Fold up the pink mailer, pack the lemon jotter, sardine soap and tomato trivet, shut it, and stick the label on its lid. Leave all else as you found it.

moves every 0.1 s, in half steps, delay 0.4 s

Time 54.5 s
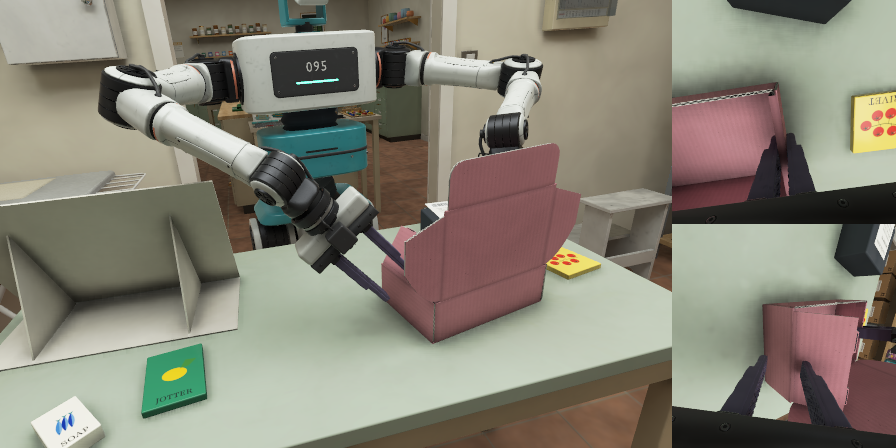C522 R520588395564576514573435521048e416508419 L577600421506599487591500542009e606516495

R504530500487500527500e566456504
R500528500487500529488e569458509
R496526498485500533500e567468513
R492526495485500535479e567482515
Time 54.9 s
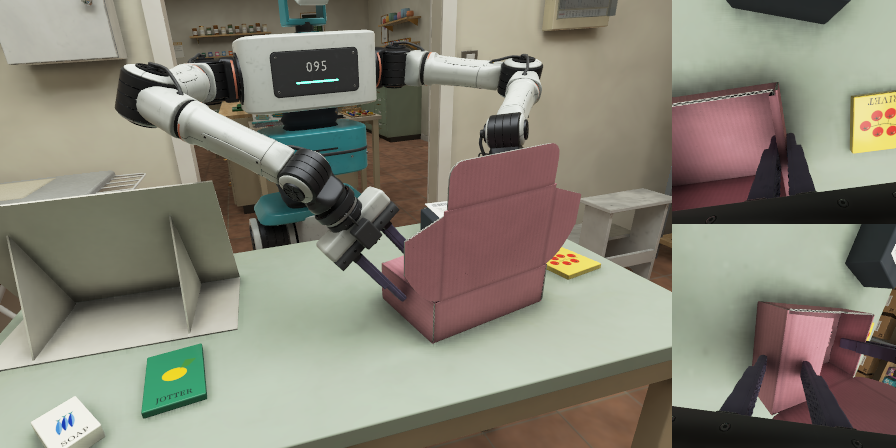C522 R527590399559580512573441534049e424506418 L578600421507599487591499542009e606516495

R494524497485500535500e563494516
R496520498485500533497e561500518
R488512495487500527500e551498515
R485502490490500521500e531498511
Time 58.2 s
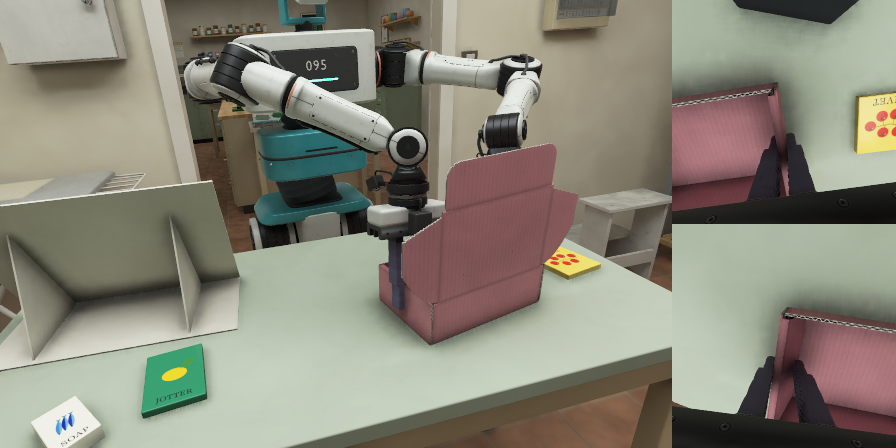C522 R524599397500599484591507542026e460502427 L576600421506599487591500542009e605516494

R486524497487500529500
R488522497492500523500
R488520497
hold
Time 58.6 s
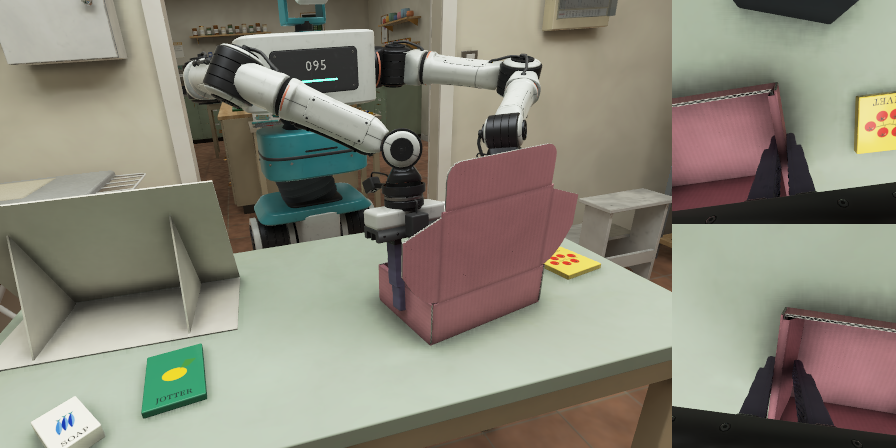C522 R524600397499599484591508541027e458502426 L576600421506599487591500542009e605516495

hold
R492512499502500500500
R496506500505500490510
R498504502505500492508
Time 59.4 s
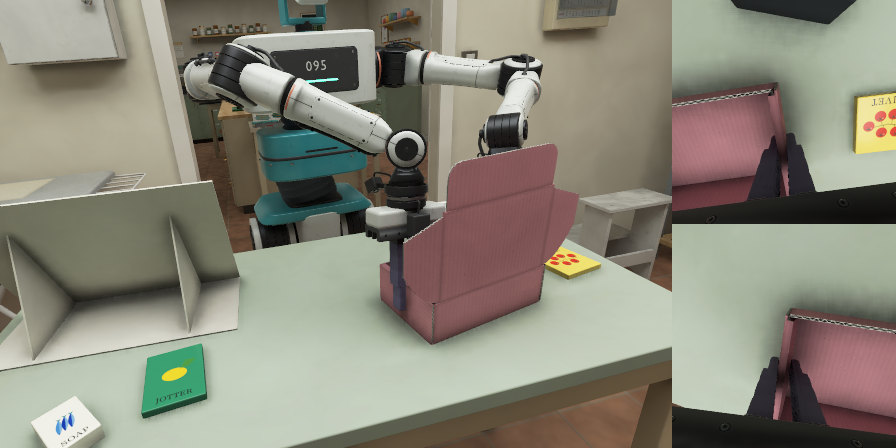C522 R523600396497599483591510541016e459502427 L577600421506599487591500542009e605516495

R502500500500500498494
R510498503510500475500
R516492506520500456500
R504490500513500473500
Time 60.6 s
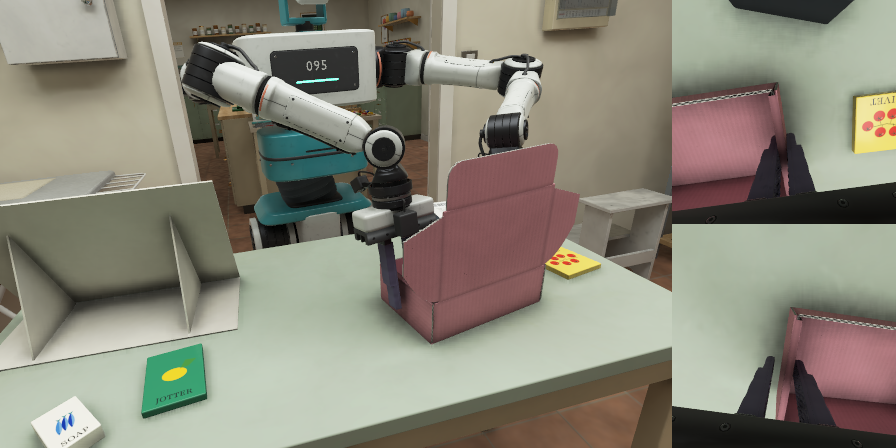C522 R522598397509599489591496542028e450501423 L577600421506599487591500542009e605516495

R496504496500500502500
R498510498495500512500
R500518500490500521500
R498526498487500529500
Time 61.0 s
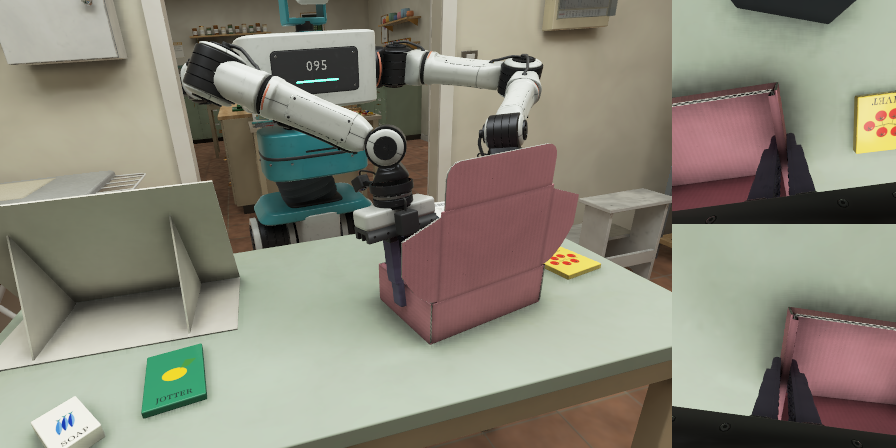C522 R523598397509599489591497542010e450501423 L576600421506599487591500542009e605516495

R496530500487500529500
R496530500490500523500
R498532500495500512500e521532512 Le500502500
R502532502505498494500e479530490
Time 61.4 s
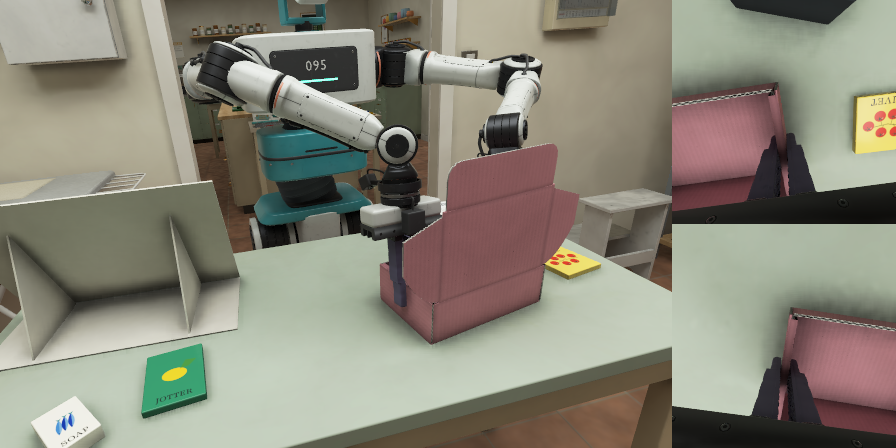C522 R523598397500599485591506542011e455501425 L577600421506599487591500542009e605516495

R504532504510498481500e452524475
R506530505510500481500e460520480
R504526504507500491500e483514492
R500524504499500510500
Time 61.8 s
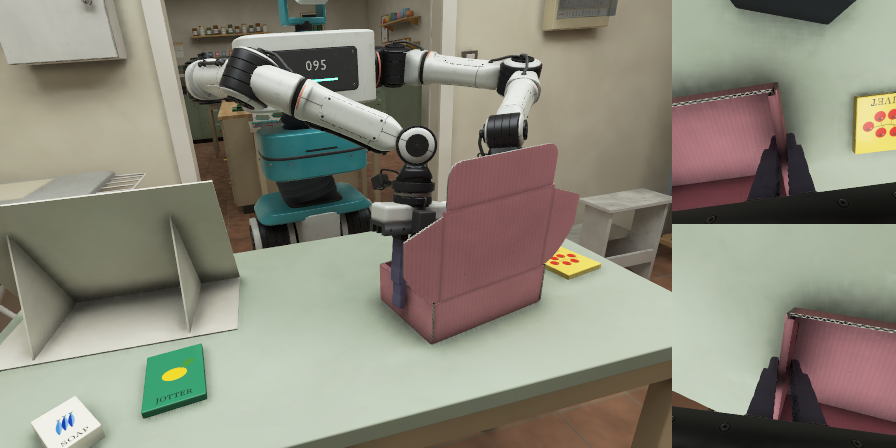C522 R522599396490597479590518541016e463504429 L577600421506599487591500542009e605516495

R496522502490500525500
R494520501489500529500
R496518502492500525500
R496518504494500516500
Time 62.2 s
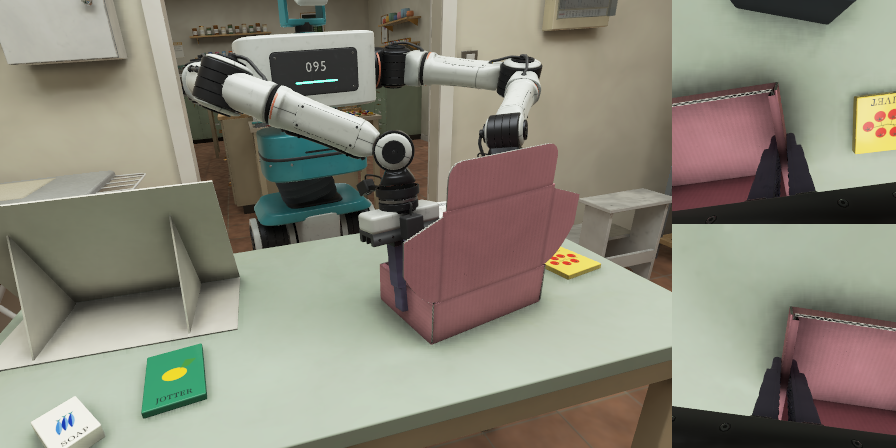C522 R523600396504599486591502542009e453506424 L577600421506599487591500542009e605516495

R498518504497500510500
hold
hold
R500514504502500496500
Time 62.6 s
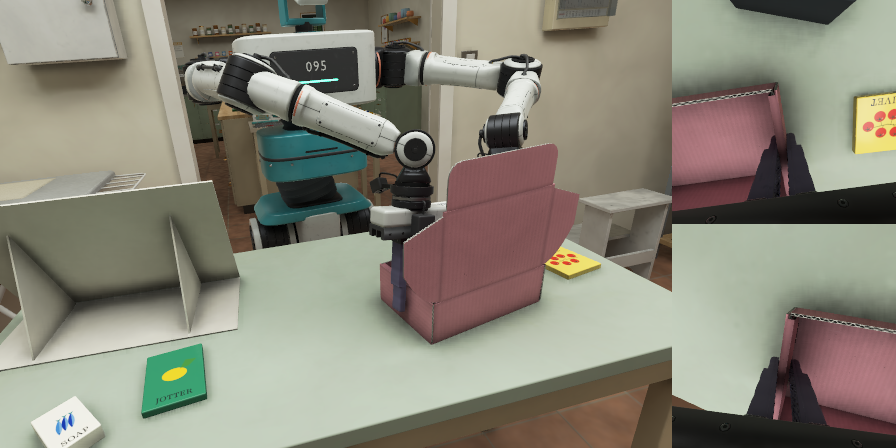C522 R522600396490597480589517541017e462506428 L577600421506599487591500542009e605516495

R501510506507500487500
R501506506510500481500
R502502504510500483500 L504506500502500500521
R500500502505500490500
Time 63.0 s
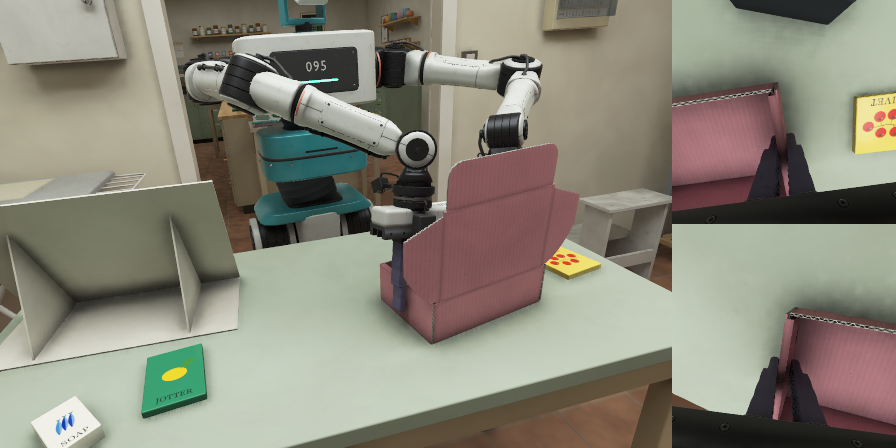C522 R522600396490597480589518541017e463506429 L577600421506599487591500542009e605516495

hold
R500500500
hold
L500500500500500500500
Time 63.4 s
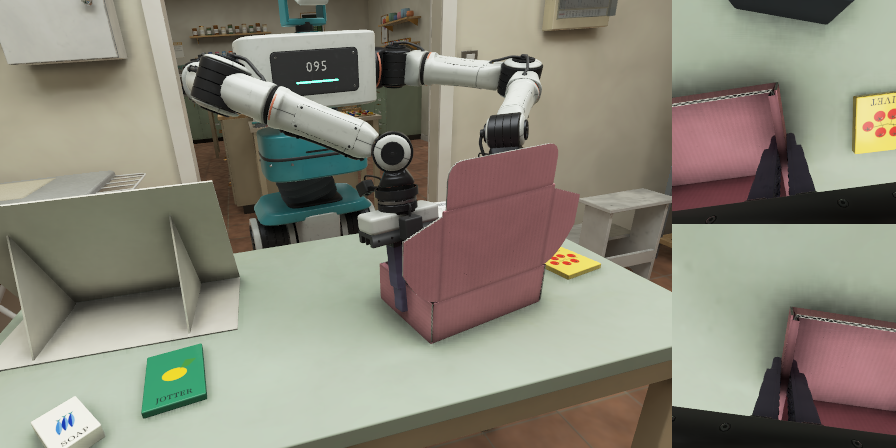C522 R523600397506599487591500542009e452506424 L577600421506599487591500541009e605516495

L500492500
L500460500
L500426500
L500410500
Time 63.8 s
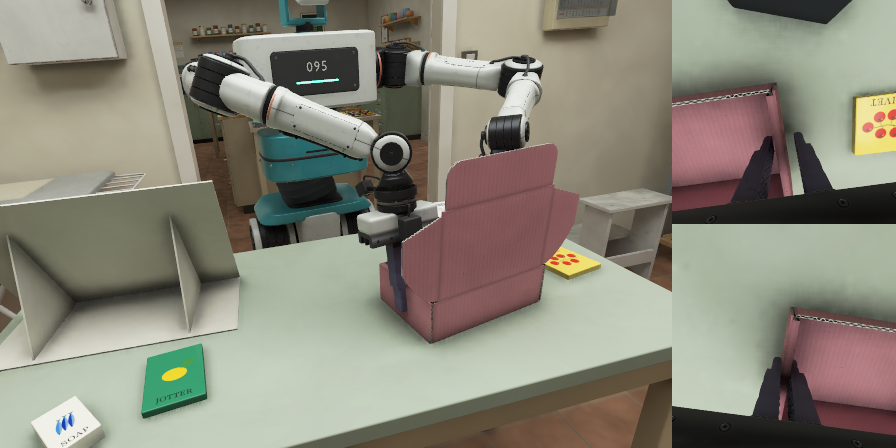C522 R523600397506599487591500542009e452505423 L577601421506599488591500542030e605516495

R494500499 L506418503502500500540
R470500495 L541460516504500500540
R445500491 L575506533508500503540e520492540
R433500489502502500500 L592528541510502505540
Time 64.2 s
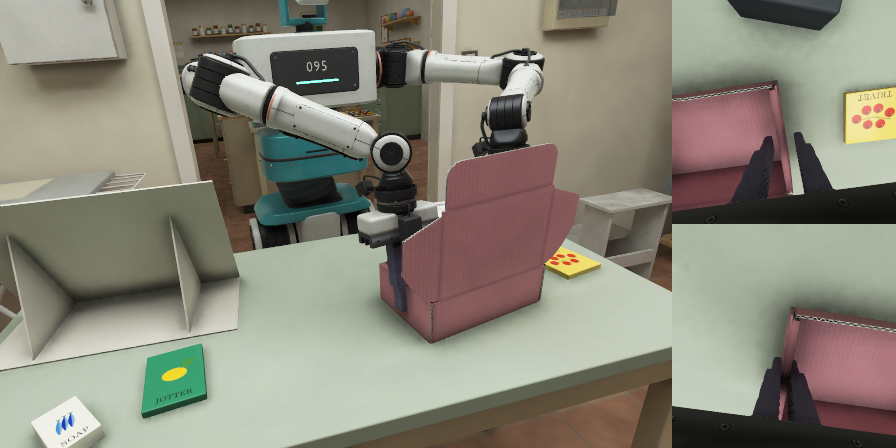C522 R523600397506599487591500542009e452505423 L577590421506599487591500542030e606513496

R431500491 L595528539508502505540
R431500491 L594532541508500503540
R433500491500502500500 L589536539508500503540
R431500489 L569556531510502503540
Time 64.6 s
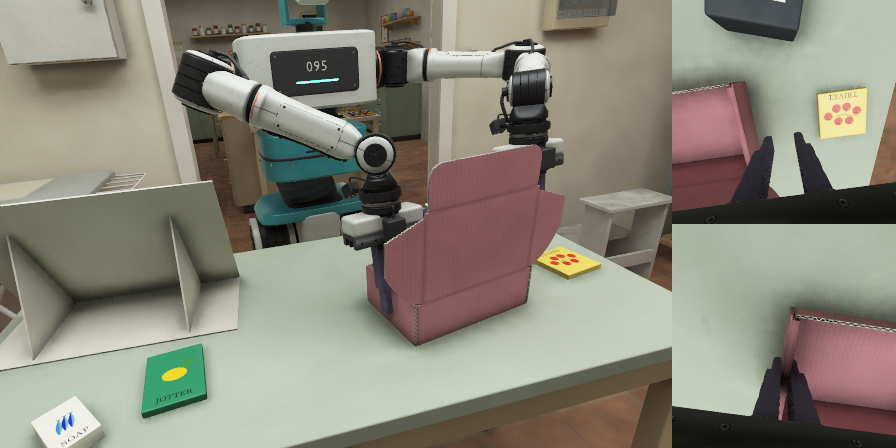C522 R515600395506599487591500542009e446504422 L588584426504599491591500541040e609508501

R435500490500502500521 L548570521508502503540
R460502494 L523550510504500500540
L508516503502500498536
hold
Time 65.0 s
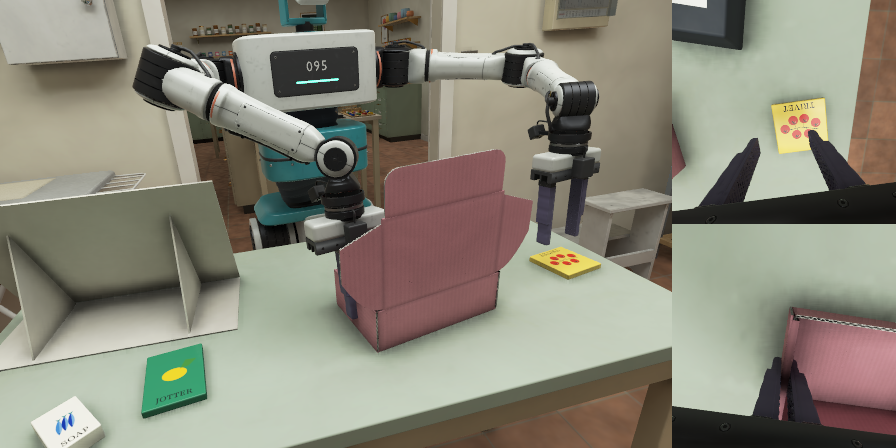C522 R500600393506599487591500540009e432501419 L608591435501600497591501540070e612510510

R500500500 L500500500
hold
hold
hold
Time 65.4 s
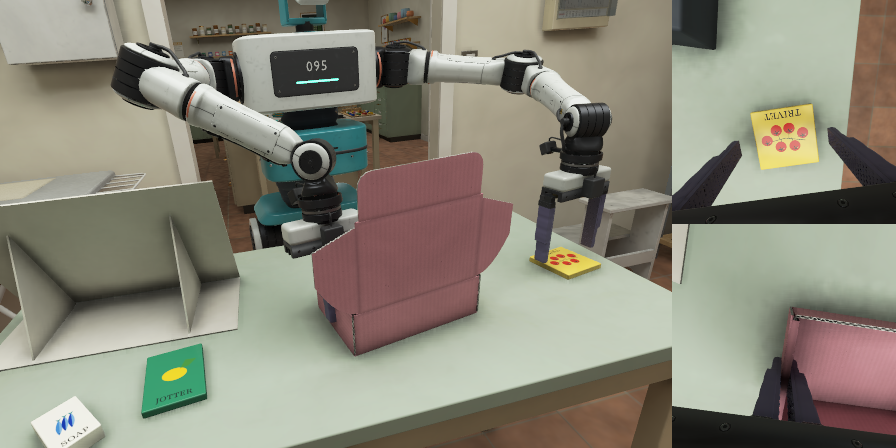C522 R493600392506599487592500540019e424500418 L612600437500600500592500540125e612514509

R500462500
R500422500e487454505
R500406500e489446507
R494414497502500502540e485454509
R460440482504502502540e461472508
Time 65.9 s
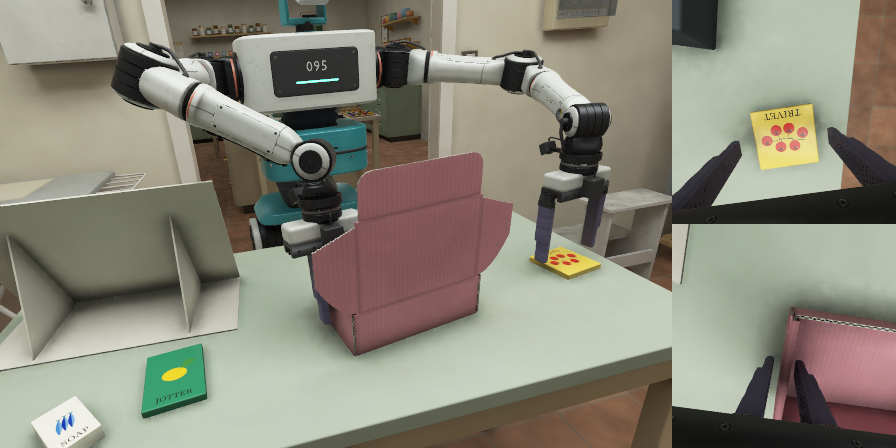C522 R493600392506599487592500540030e424500418 L612600437500600500592500540125e612514509

R423468466504502502540e437484510
R406486459504502500540
R404490457504502500540
R404494457504502502540
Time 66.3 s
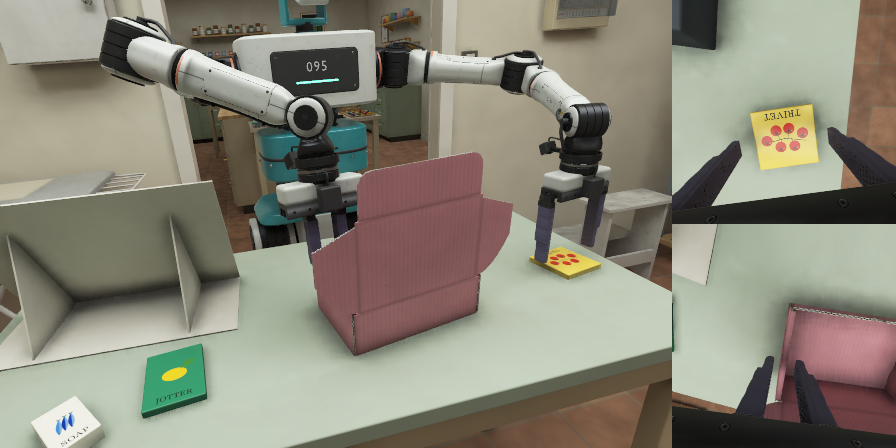C522 R493585392506599487592500540030e421490420 L612600437500600500592500540125e612514509

R406498455502502502540
R406502455502502502540
R404506455504504502540
R406512457504504502540e467508513
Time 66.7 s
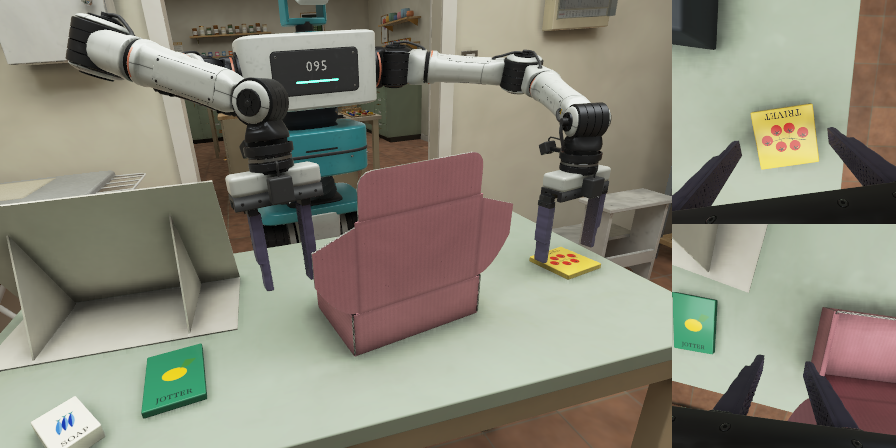C522 R476577385505599489592499539057e406488422 L612600437500600500592500540125e612514509

R409524461502502502526
R422546470502502502500
R435572484502502502500
R452588495502502502500
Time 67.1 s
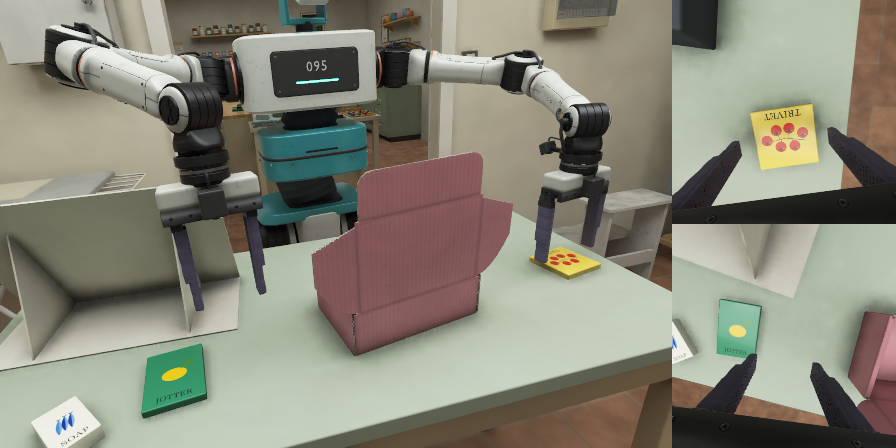C522 R453577374504600492593499537088e394491425 L612600437500600500592500540125e612514509

R466590503502502502500
R482558504
hold
hold
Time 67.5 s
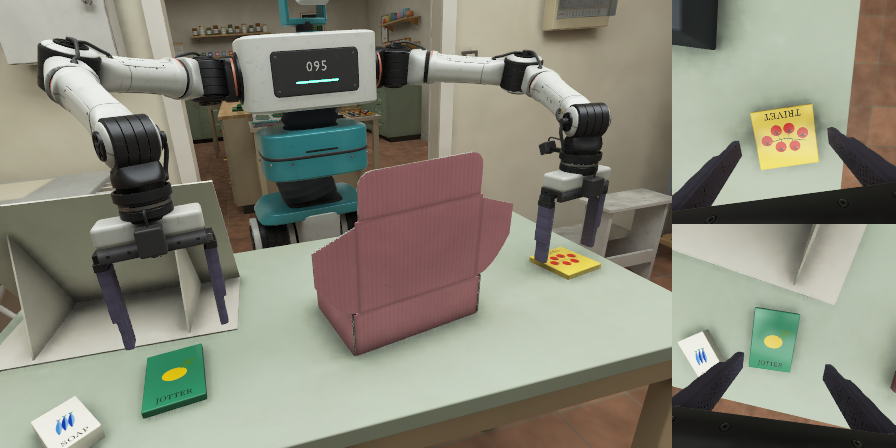C522 R436587367503600494594499535114e389497427 L612600437500600500592500540125e612514509

hold
R500518500 L502518496
R500534500 L507534495
R502532500 L506532499
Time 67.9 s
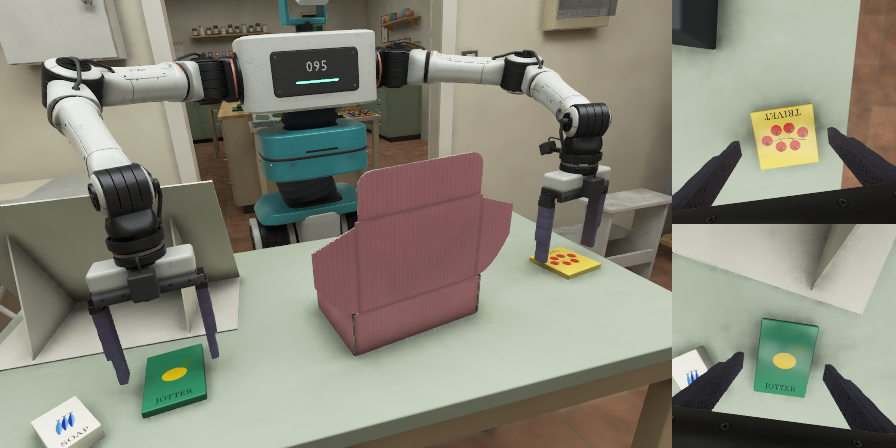C522 R431600368502600495594500535114e389502427 L612600437500600500592500540125e612514509

R502520500 L502520500
R500510500 L500510500
hold
hold
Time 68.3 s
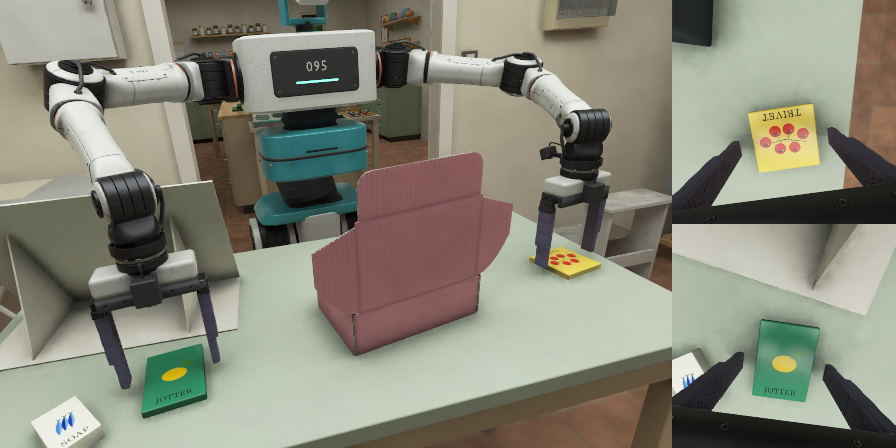C522 R431603368502600495594500534114e390504426 L613604436500600501592500540125e611515508

R500500500500500500464 L500500500498500500464
hold
L500500500500500500500
hold
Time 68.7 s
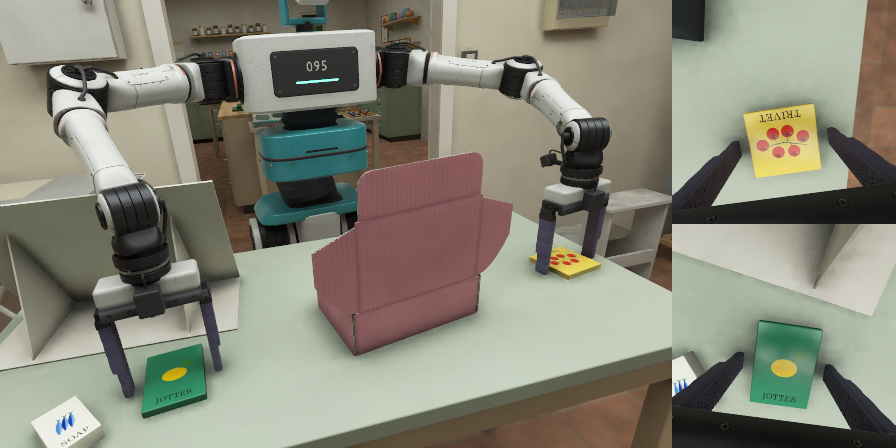C522 R431606368502600495594500535114e390506426 L613606436500600500592500540125e611516507

L500500500
hold
hold
R500500500500500500492
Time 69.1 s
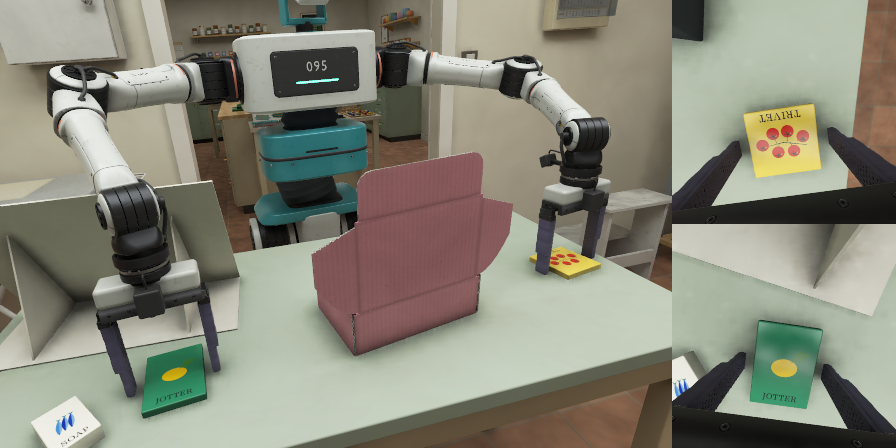C522 R431606368502600495594500535098e390506426 L613606436500600500592500540125e611516508

R500498500 L500498500500500500492
R500492500 L500492500
R500480500 L500480500
R500458500 L500456500
R500440500e491466505 L500440500
R500456500 L500456500
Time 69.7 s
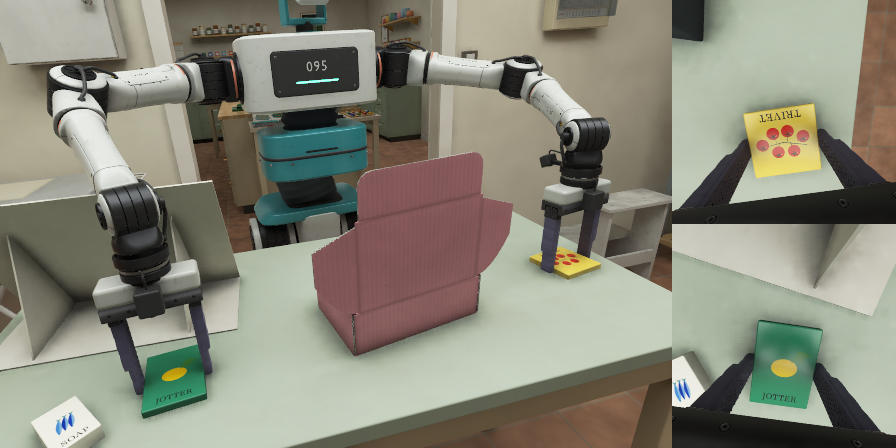C522 R431606368502600495594500535084e390506426 L613606436500600500592500540095e611516508

hold
hold
hold
R514456497500498500490 L486474501500500500490
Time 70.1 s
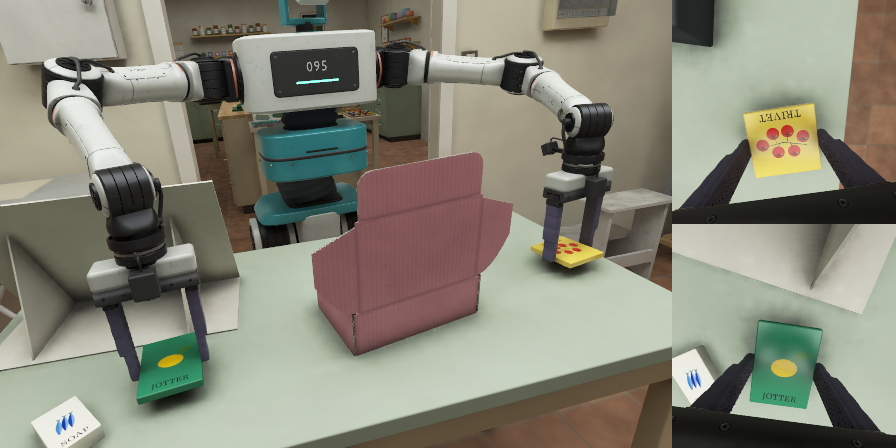C522 R431600368502600495594500535084e389501427 L613600436500600500592500540095e612513509

R528416497 L472452499
R548410505 L464444499e502476500
R566430521 L462448500e502474500
R581458534 L456456498
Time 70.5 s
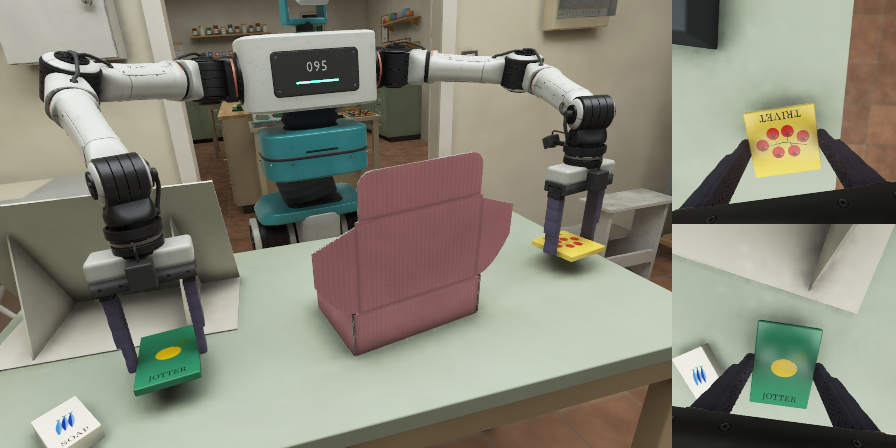C522 R431596368502600495594500534084e389500427 L613596436500600500592500540095e612513509

R588482543500498500500 L448466495
R594492547e542482486 L442474492
R594496549e550480485 L439480490
R594498549502498500500 L439486490
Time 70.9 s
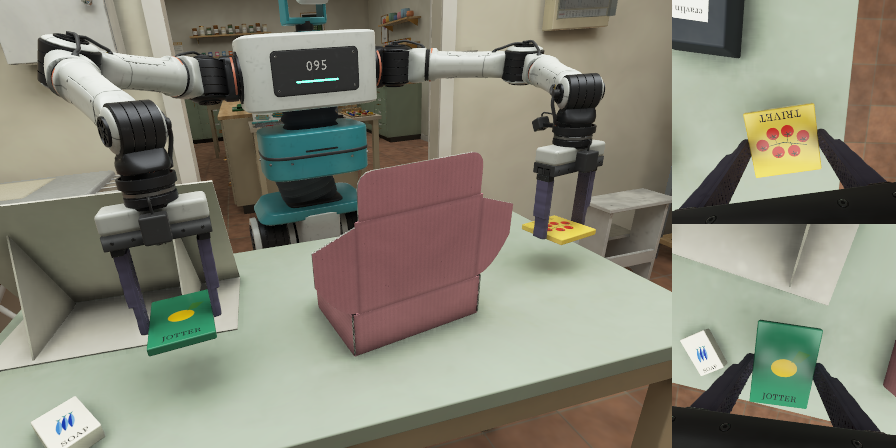C522 R439581368502600495594500535084e391493427 L607587436501600500592500540095e613508510

R594498547 L439490490
R594498545500498498500 L437492490
R594500543 L436492492
R597500540 L436492492
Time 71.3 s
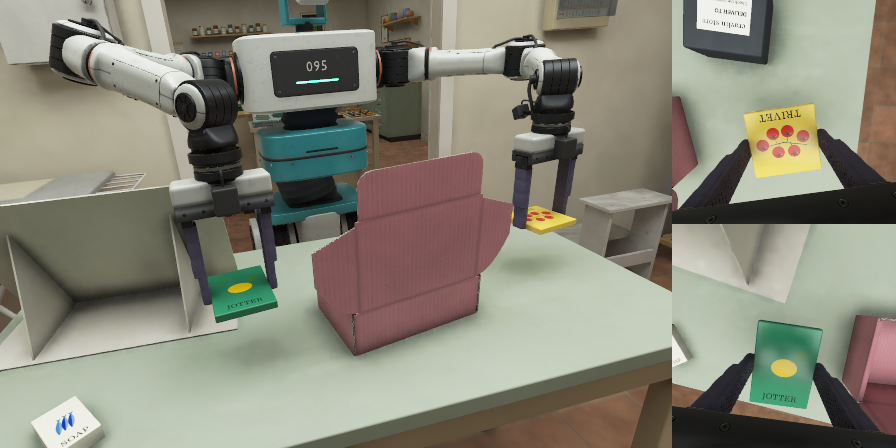C522 R459577378502600495593501536084e400489424 L596580435501600500592499540095e612506507

R599500538500498500500e579498496 L443492490
R597502540e582498500 L464494495
R597502540500498498500e582502504
R597506538500498498500
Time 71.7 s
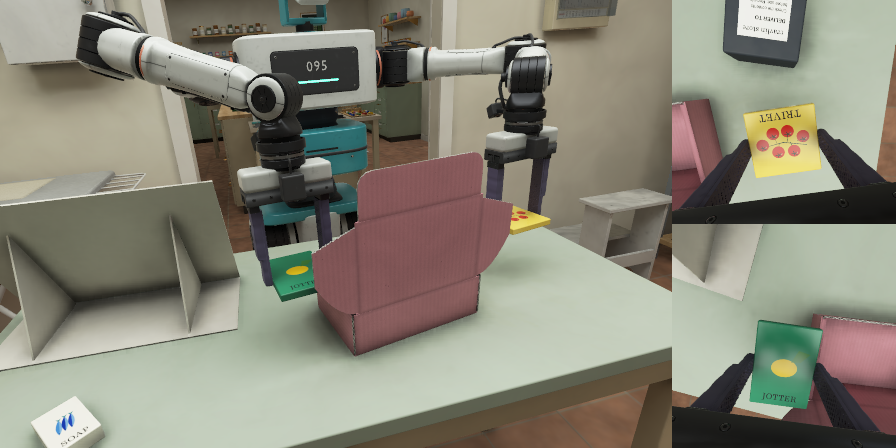C522 R482577390502600495593500537084e414488421 L580578432501600500592499540095e609506501

R591518535
R570550525
R547578515498498498500
R524596504
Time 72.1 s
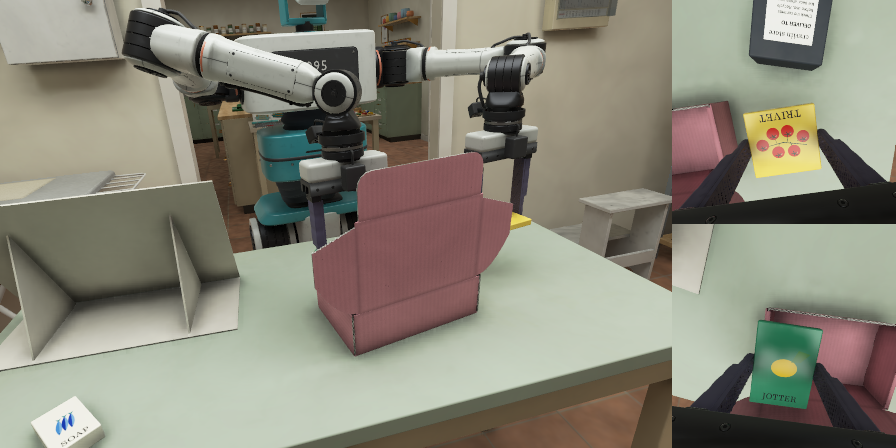C522 R503577398501600496592500538084e433488421 L572577431501600500592499540095e607505497

R506598497
R500574496
R498546498500498500513
R498524500
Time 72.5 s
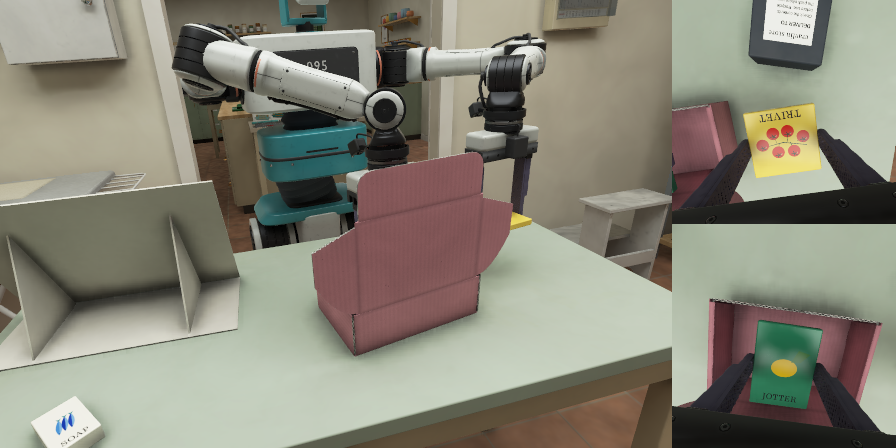C522 R519587404501600496592500539084e448496423 L572577431500600500592500540095e607505497

R498514500
hold
hold
hold
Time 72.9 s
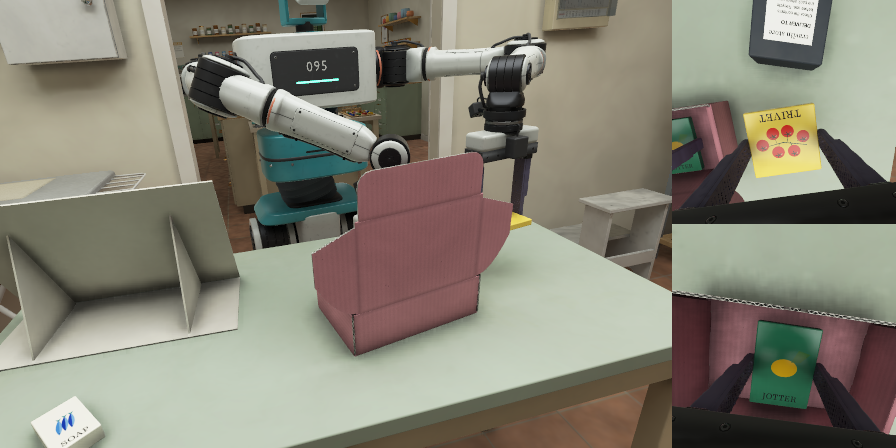C522 R520603404502600495592500540084e452506423 L572577431500600500592500540095e607505497

hold
hold
R500496500
R500488500
R500464500
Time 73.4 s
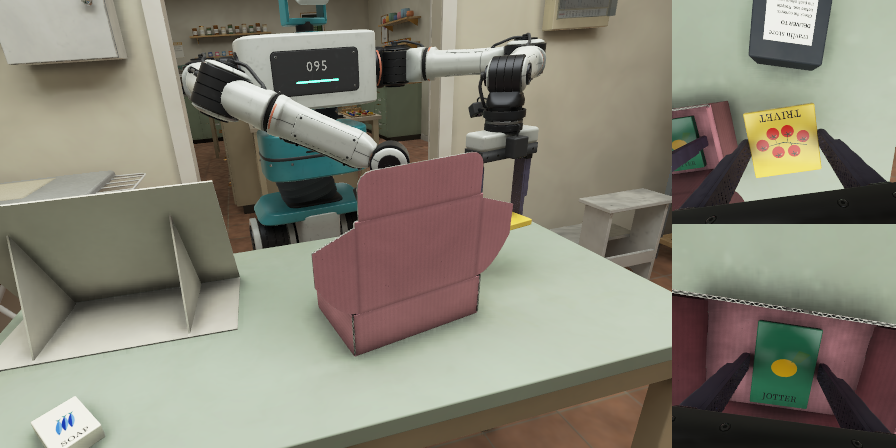C522 R520605404502600495592500540097e452508424 L572577431500600500592500540095e607505497

R500438500500500500518
R496414500e486444497
R486404499e474434497 L492498497
R461412488 L462498480
R432434477 L429498463
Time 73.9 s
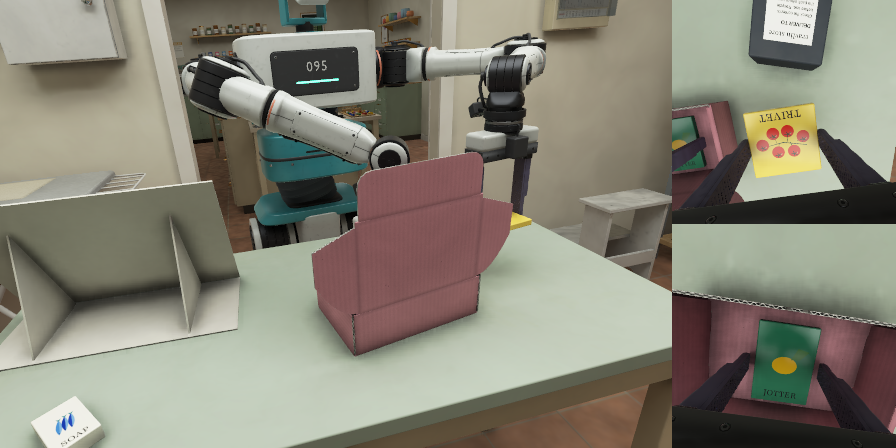C522 R520602404502600495592500540097e451505423 L572577431500600500592500540095e607505497

R413462467 L412498455
R403482460 L410500455
R401492460500502500500 L412500457
R401494460500506502500 L414498457
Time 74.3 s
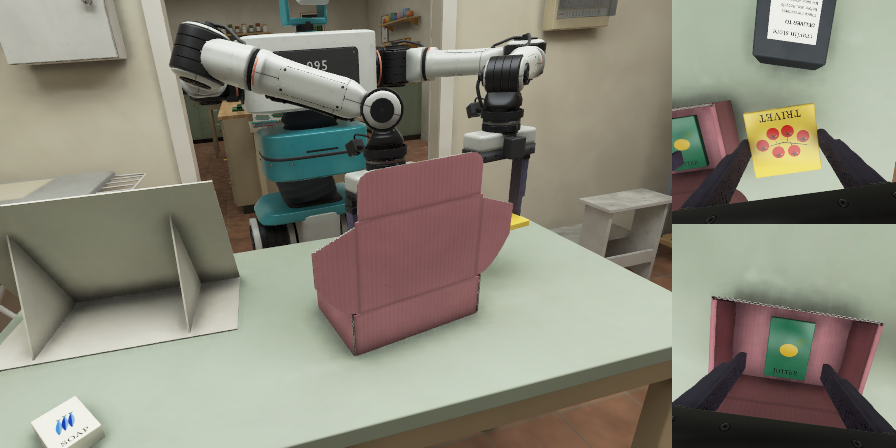C522 R516583403502600495592500540115e444493422 L569577429500600500592500540095e606506494

R400494458498516502500e425488507 L414498457
R402494458496528502500 L414500457
R402494456496534502500 L414504457
R402496454496534502500 L416514458
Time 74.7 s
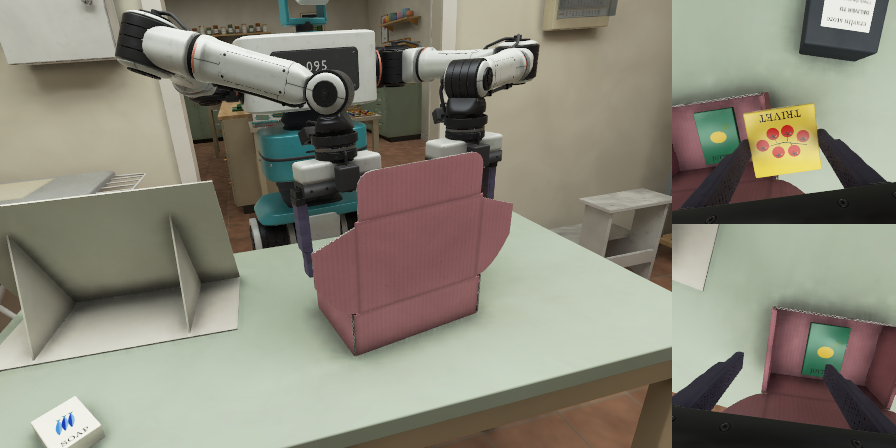C522 R496577395503600495592500540115e425489420 L550577419501600501592499540095e594506479

R405498449496534502500 L433540465
R407500445496534502500e454500514 L454566473
R409502443494534501500e463500512 L477584484
R411502443494532501500 L495588493
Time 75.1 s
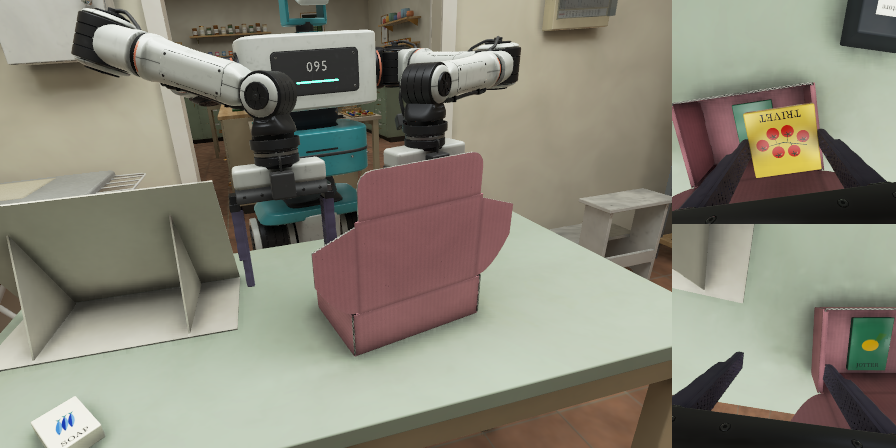C522 R474576385501600492597501522115e409487422 L531577410500600501592499540095e579507467

R411504443496532504500 L502570498
R409506443496534504500 L502544498498500500512
R409510443494534501500 L502524500500500500500
R409512443494534501500 L500512500
